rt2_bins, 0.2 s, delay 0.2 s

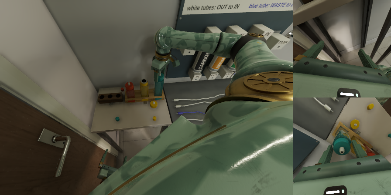R 410 -390 1005, 0 1 -100, -25 97 1, 62. L 285 34 726, 68 -62 -39, -73 -52 -46, 110. Base. Head -39 54. Camera 102 -46 1428, 46 -37 -81, -63 -78 0

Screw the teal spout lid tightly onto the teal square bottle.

0 127 128 128 128 128 130 168 128 128 128 128 128 128 0 128 128 128 128 128
